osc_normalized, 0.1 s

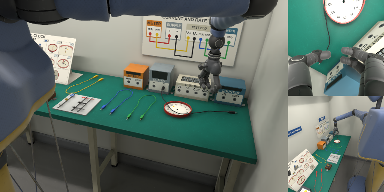R 665 -750 115, 2 -3 -100, 87 49 0, 26, tips 0 -25 159, 15 23 160, -15 23 160. Base. Camera -487 -603 660, 87 15 -47, 19 -98 4

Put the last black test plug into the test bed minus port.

[-0.016, -0.148, -0.049, -0.002, -0.010, -0.148, 0.67, 0.000, 0.000, 0.000, 0.000, 0.000, 0.000, 0.000, 0.000, 0.000, 0.000, 0.000, 0.000]
